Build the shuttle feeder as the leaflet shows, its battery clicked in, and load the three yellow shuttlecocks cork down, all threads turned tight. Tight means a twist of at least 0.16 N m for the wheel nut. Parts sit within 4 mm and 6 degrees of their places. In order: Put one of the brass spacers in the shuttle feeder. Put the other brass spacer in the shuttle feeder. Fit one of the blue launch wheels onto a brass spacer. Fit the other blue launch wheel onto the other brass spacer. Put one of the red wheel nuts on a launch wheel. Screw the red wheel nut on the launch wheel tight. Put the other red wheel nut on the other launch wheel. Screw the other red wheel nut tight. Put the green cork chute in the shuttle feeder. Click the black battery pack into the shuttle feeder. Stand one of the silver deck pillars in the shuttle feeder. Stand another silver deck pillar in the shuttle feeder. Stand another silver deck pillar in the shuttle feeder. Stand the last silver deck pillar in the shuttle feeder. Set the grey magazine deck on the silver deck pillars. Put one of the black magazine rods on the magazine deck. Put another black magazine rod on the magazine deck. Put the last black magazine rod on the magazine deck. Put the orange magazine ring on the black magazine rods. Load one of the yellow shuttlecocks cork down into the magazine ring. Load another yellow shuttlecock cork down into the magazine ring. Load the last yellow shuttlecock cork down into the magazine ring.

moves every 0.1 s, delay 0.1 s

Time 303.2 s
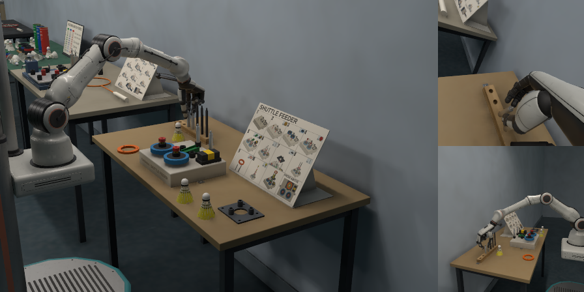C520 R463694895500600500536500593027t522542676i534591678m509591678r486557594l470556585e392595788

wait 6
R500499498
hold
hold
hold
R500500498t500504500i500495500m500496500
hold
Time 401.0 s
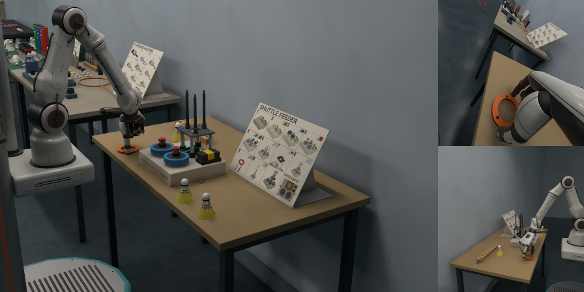C520 R399712830500600500485500599061t521510677i521623678m509561596r486558585l470557577e367564756

hold
R500497499m500500496r500501496l500501497
R500492499
R502482498500499500500m500501497r499502497l500501498
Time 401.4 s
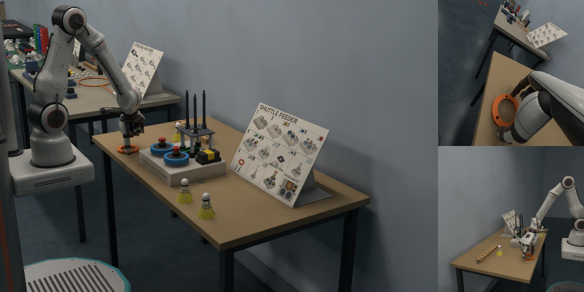C520 R399711830500600500485500599061t521510677i521623678m509561591r486559581l469558573e366564755

R505473496500498500500
R509464494500497500500m500502498r499502499l500501499
R514459491500496501500
R519454489499496501500
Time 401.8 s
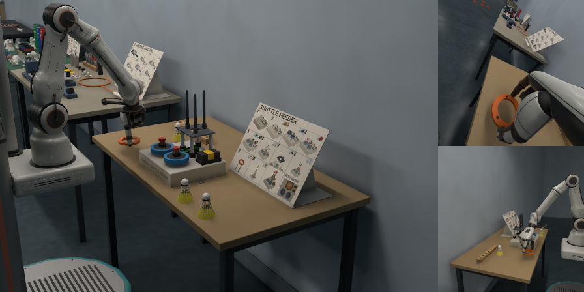C520 R402699828501600501482499598062t521510677i521623678m509563589r485561580l469559572e361561749

R521453487499496501500
R523452486499495501500
R524453485499495501500
R526453485499495501500
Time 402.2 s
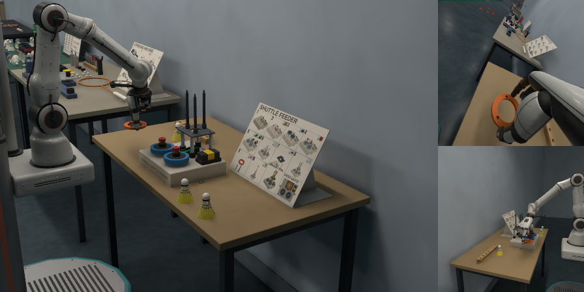C520 R413677822500600501474499597062t521510677i521623678m509564589r485561580l468560572e353559741

R526454484498495500500
R526454484498495500500
R526455484499495501500
R528456483499496501500
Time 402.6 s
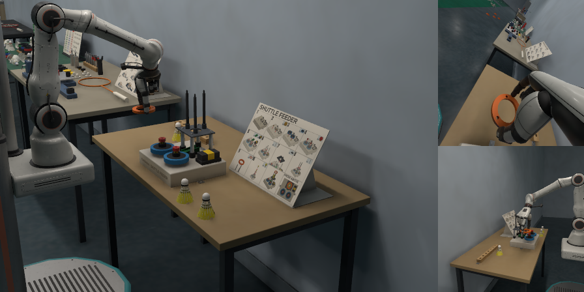C520 R422659816501600501468499595062t521510677i521623678m509564589r485561580l468560572e353559739

R529458483498496501500
R531459482499495501500
R533461481499495501500
R534463479499496501500
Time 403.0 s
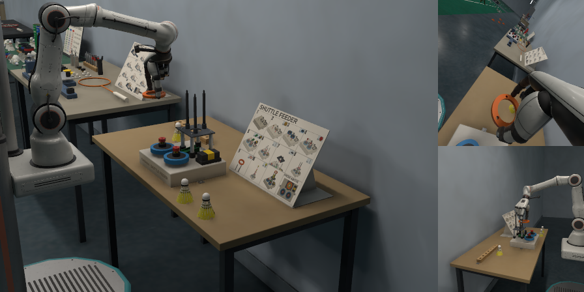C520 R437639808500600501461499592062t521510677i521623678m509564589r485561580l468560572e360560741

R536466478499496500500
R539470476499495500500
R540475476498495501500
R543481474498495500500
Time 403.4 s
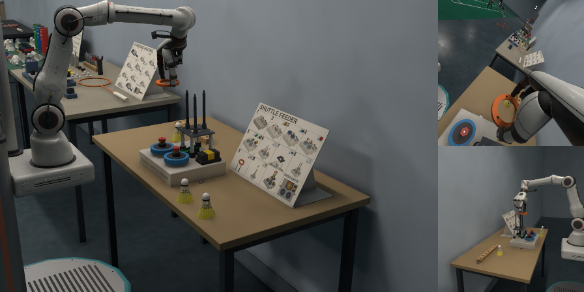C520 R454626798500600501454499589062t521510677i521623678m509564589r485561580l468560572e374564743

R544487473499496500500
R543494474499496500500
R540502476499496500500
R530511482499497500500
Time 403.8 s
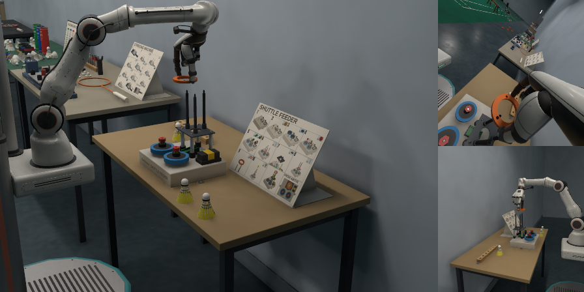C520 R472623788500600501449499586062t521510677i521623678m509564589r485561580l468560572e393574743

R519516487499498500500
R509515493
R503510498
R500505499
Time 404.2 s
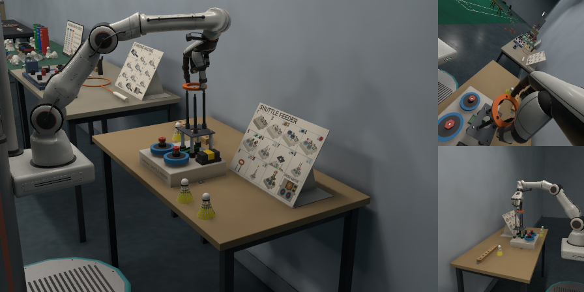C520 R478630784499600500447499585062t521510677i521623678m509564589r485561580l468560572e399578743

hold
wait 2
R499499500
hold
hold
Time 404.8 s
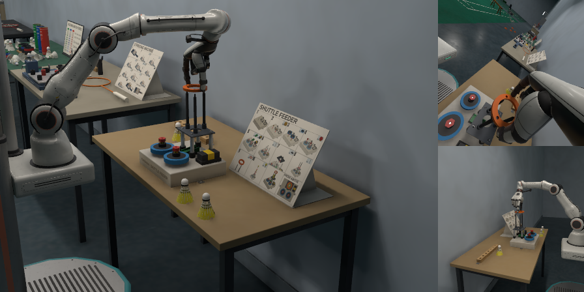C520 R478630784500600500447500585062t521510677i521623678m509564589r485561580l468560572e399578743

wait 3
R498499499
hold
hold
R499499500
hold
hold
R499500500
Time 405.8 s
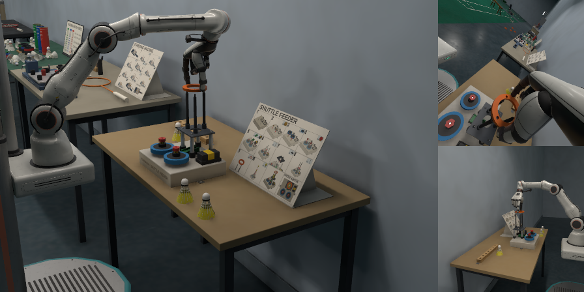C520 R478630784500600500447500585062t521510677i521623678m509564589r485561580l468560572e399578743

R499501500
R499502501
R500503501499501499500
R499504500
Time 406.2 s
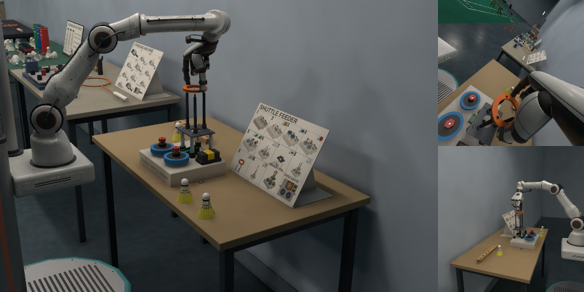C520 R478631785500600499448501585062t521510677i521623678m509564589r485561580l468560572e398577743

R498504500500500500500
R499505500
R500506500
R499506500
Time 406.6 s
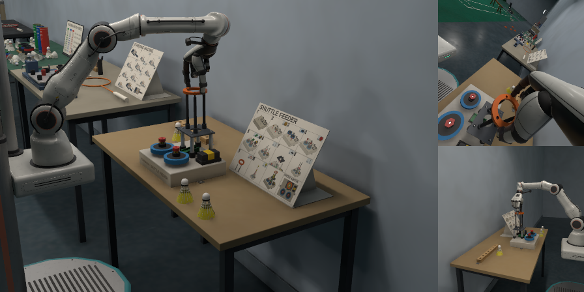C520 R478633785500600499448501585062t521510677i521623678m509564589r485561580l468560572e398577743

R499506499
R499504499
R499502499
hold
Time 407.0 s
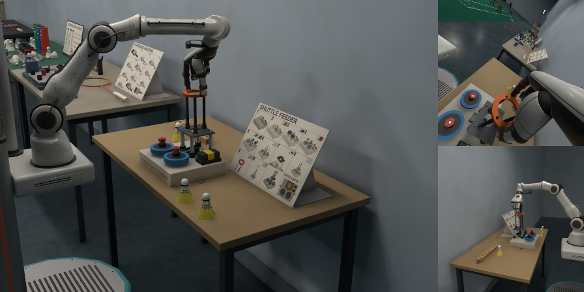C520 R478636785500600499448501585063t521509677i521623678m509564589r485561580l468560572e398577743

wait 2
R499500500t500505500i500495500
Rt499500500i500499500
R499499499t500499500i500501500
R499499499t500499500i500502500
Rt500498500i500502500
Rt500497500i500503500
Rt500493500i500507500m500499506r500497504l501498504
Rt500495500i500506500m500499508r501496505
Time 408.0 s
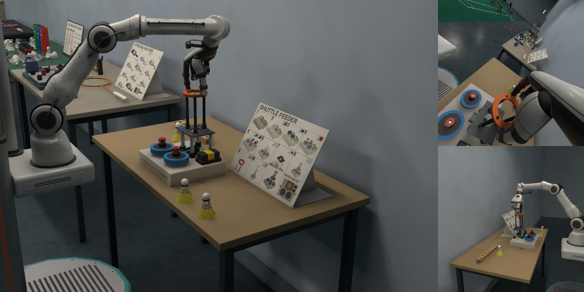C520 R478636785500600499448501585070t521504677i521628678m509563590r485560580l469559573e398577743

Ri500503500m500499508r500498508l501497508
R499498500m500500509r500499505l500499505
R499494499m500500508l500499503
R498488498500501501500t501504500i501496500m499500507r500500506l501499505
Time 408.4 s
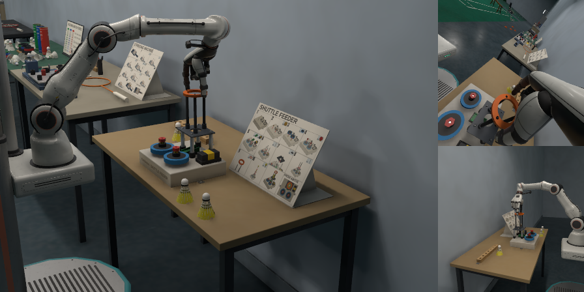C520 R478635785500600499448501585074t521501677i521631678m509562602r486557588l469556580e398577743

R496482494502504503500t501509500i500490500r500500506
R494480488503507505500t501512500i500487500
R491483479505510507500t500512500i500487500
R488489472506512510500t500511500i500487500
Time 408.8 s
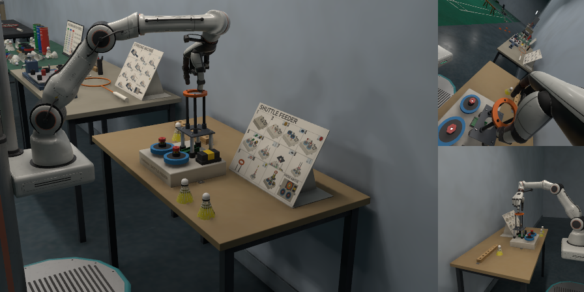C520 R475627780493600504457494590055t522513677i521618678m508562606r486557594l470555584e397576740

R485496468506513511500t500510500i500487500
R484502467506513511500t500510500i500489500
R484505467506513511500t500509500i500495500
R484507466506513511500t500499500i500499500
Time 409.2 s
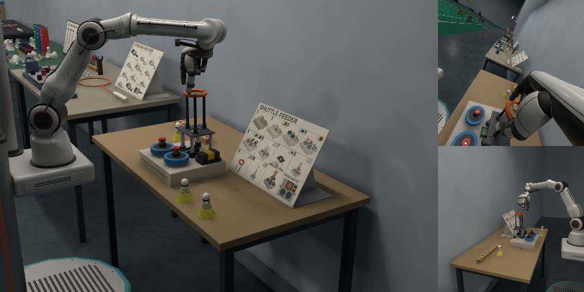C520 R469627767479596516478479595036t522526677i522605678m508562606r486557594l470555585e391572732

R484508466506513511500t500502500i500494500m500500498r500500498l501500498
R484509467506513511500i500498500m501500500r500499500l501500500
R485511467506513512500r500500501
R486512467506512512500t500507499i500495499m500500499r500500499l500500499
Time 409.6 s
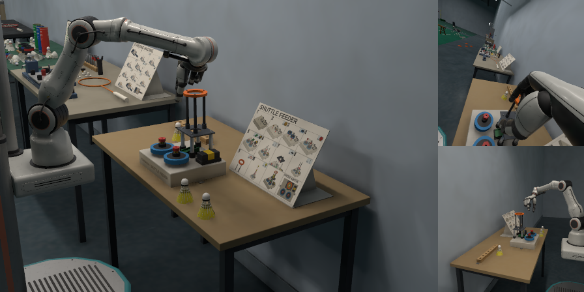C520 R463630754470591529498469595034t522527677i522602678m509562605r486557593l470555584e387570727

R488514467506512511500t500501500i500499500m500500501r500501500l500500501
R490516466506513511500t500504500i500496500m500500499r500500499l500500499
R492517467506513511500t500499501i500503501m500500501r500500501l500500501
R493518468505512511500
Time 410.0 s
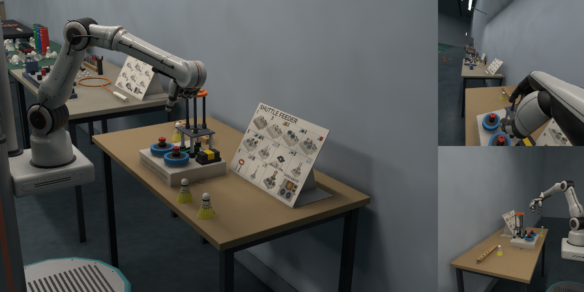C520 R457637739462580547526460588029t522531677i522600678m509562604r486557593l470555584e386571717

R495520468505512511500t500499500
R496522469506513511500i499501500
R498523470506513510500
R500523470505513510500
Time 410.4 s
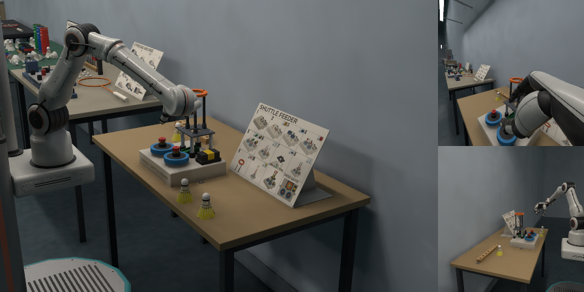C520 R456646726461568562549459577031t522530677i521602678m509562605r486557594l470555585e389576708

R501525470505513511500
R502525472506513510500
R504526473506513510500
R505526473505513510500
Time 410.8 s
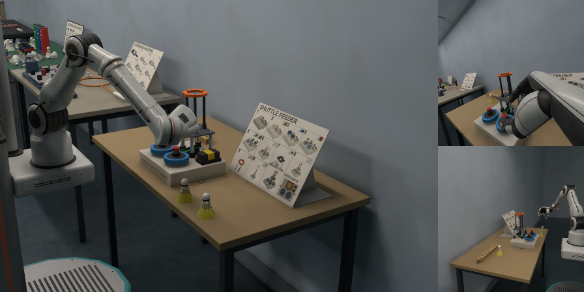C520 R457655715463556574567461563031t522530677i521603678m509562605r486557594l470555585e391581700

R506527475505513510500
R507527476505513510500
R507527476505514510500
R507527477505514510500
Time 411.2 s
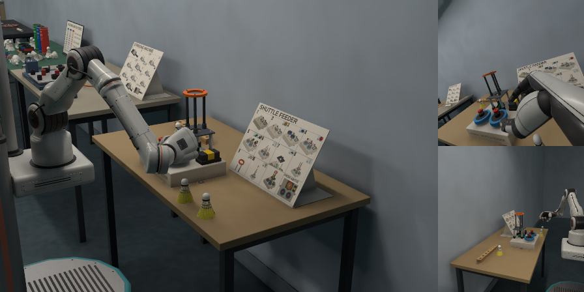C520 R462668703472542587586470542031t522530677i521603678m509562605r486557594l470555585e394591687

R507527477505514510500
R508528478505514510500
R508529479505514510500
R507530480505514510500
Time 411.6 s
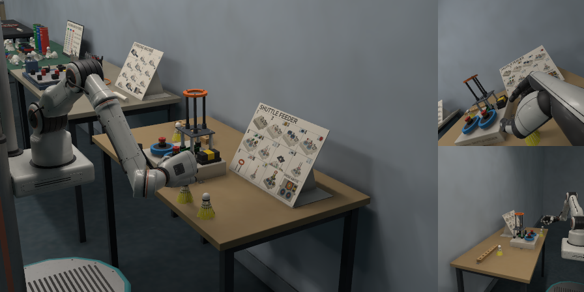C520 R466679693484529594596482521031t522530677i521603678m509562605r486557594l470555585e395600679

R507530483505514510500
R507531487504513510500
R507530494503511509500
R505526501502509507500
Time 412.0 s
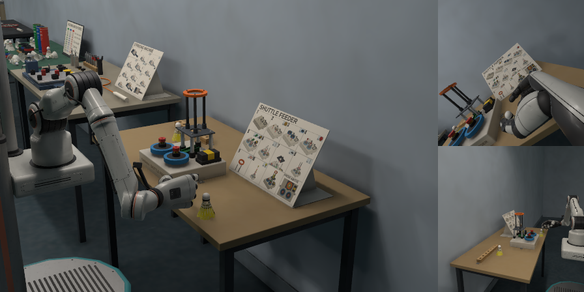C520 R470692687498519598600496503031t522530677i521603678m509562605r486557594l470555585e395608674

R503519506501506504500
R502511507
hold
R500501502
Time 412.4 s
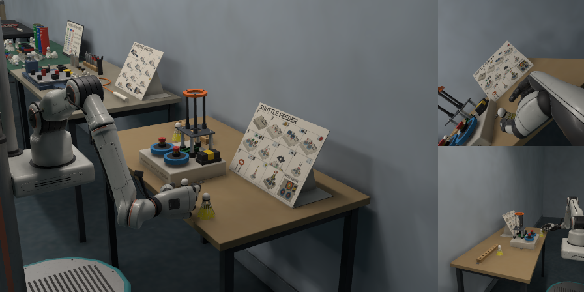C520 R471698689502518598600500498031t522530677i521603678m509562605r486557594l470555585e396609673

hold
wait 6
R500499501
R500499502
hold
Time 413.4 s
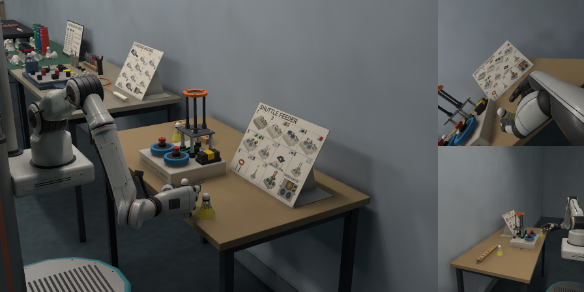C520 R471698689503519598600499498031t522530677i521603678m509562605r486557594l470555585e396609673

hold
hold
R500499503
R500499507
R500500514
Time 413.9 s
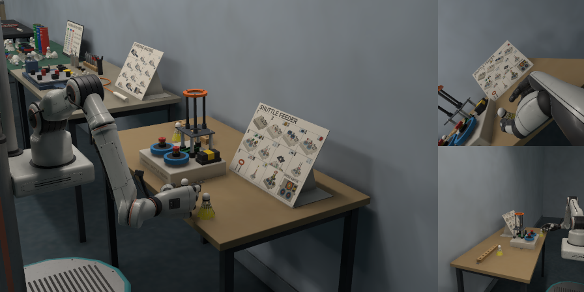C520 R471698690503518598600499498031t522530677i521603678m509562605r486557594l470555585e396609674

R500501518
R500502519500501500500
R500502517t500503500i500496500
R500502512t500509500i500490500
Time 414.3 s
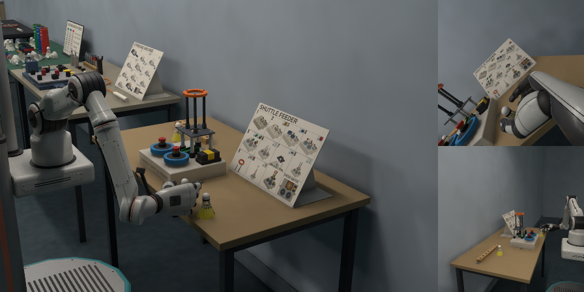C520 R471699696503518598600499497031t522530677i521603678m509562605r486557594l470555585e397607676

R500501507t500512500i501487500
Rt500511500i501486500
Rt500510500
Rt499510500i500493500
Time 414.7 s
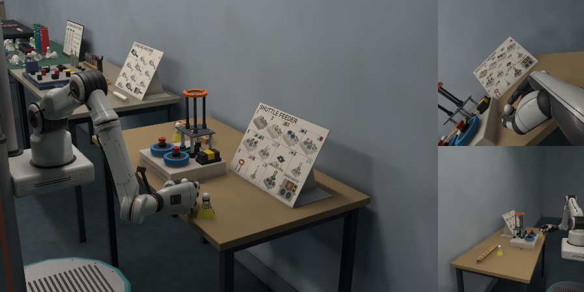C520 R472699700503518598600500497013t522541677i522590679m509562605r486557594l470555585e398606677

Rt500500499i500496498
Rt500500499i500494498m500500497r500501497l501501497
Ri501495498m500500495r500500496l501501496
Rt500503499i500498499r500500496
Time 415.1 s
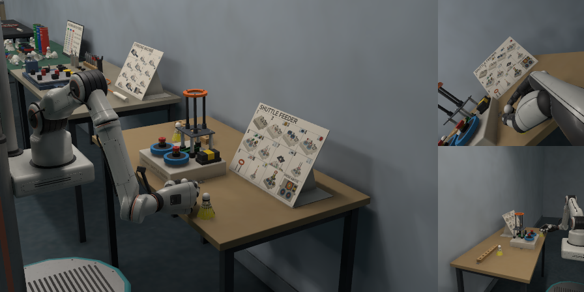C520 R472699699503518598600500497010t521542677i522585678m509562604r486558592l470556583e398606677

Rm500500496r500500496l500501497
hold
Rm500500497r500501497l500500498
hold
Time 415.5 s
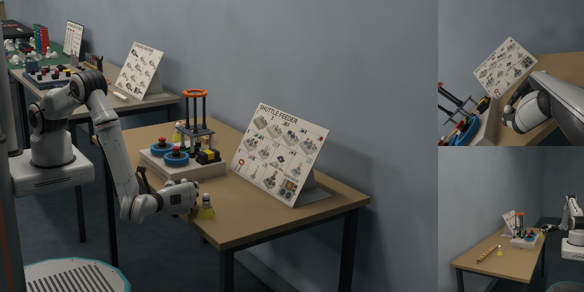C520 R472699699503518598600500497010t522542677i522586678m509562598r486558587l470557579e398606677

hold
R499495501
R499490501500500501500
R500484501502500503500
R500481503505500505500
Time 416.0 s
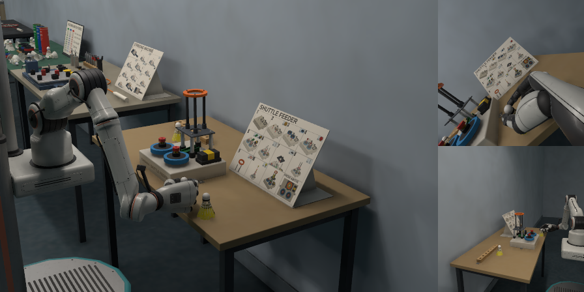C520 R471697699503518598600501497010t521542677i522586678m509562597r486558586l470557578e397603678

R500479505509500509500
R500480507511500512500
R500480509512500513500
R500481511513499513500
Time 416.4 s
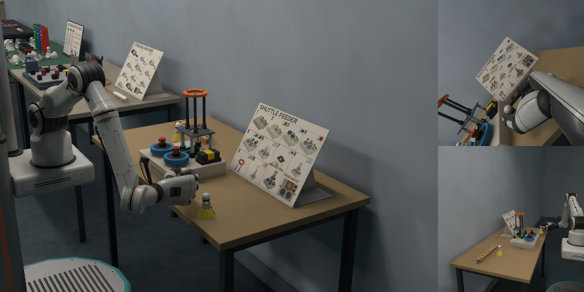C520 R472688701502507600599514497010t521542677i522586678m509562597r486558586l470557578e396600680

R501481512513499513500
R500482513512500514500
R500483514512500514500
R500483514512499514500
